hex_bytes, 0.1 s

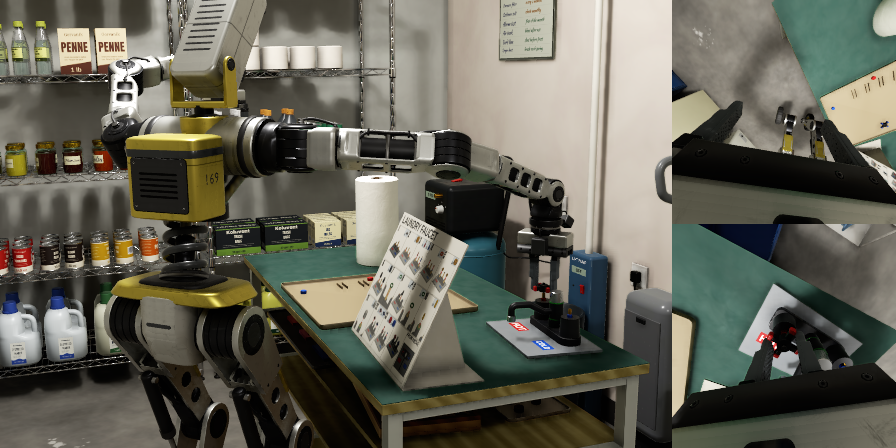R 453 480 1705, 0 100 0, 83 0 -56, 31. L -312 172 2227, 0 100 0, 91 0 -41, 110. Base. Camera 581, 0 19 98, 100 2 0

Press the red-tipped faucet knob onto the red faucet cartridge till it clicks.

7FA80083C800800800FFF800800800800800800000800800800
